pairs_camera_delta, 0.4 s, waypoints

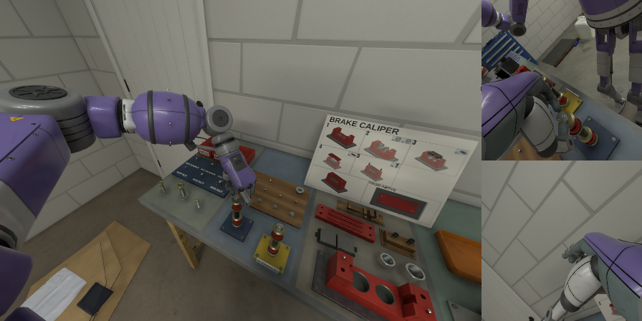R 345 -93 203, -75 -34 57, 63 -64 45, 96, tips 15 -12 123, 21 106 124, 4 106 125, -13 107 122. L -9 110 462, -1 78 63, -63 -49 60, 12, tips 18 -28 107, 17 -66 108, 6 -43 74, -10 -40 66. Base. Camera 523, 0 -78 -63

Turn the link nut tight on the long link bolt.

R: position x=+0 y=+0 z=+0 | L: position x=-1 y=+0 z=+0 rotation rx=+0.0 ry=-35.1 rz=-28.2 grip=+1 thumb thumb_x=+0 thumb_y=+0 thumb_z=+0 index index_x=+0 index_y=+0 index_z=+0 middle middle_x=+0 middle_y=-1 middle_z=+0 ring ring_x=+0 ring_y=+0 ring_z=+0 | base forward=+0 left=+0 turn_left=+0.0
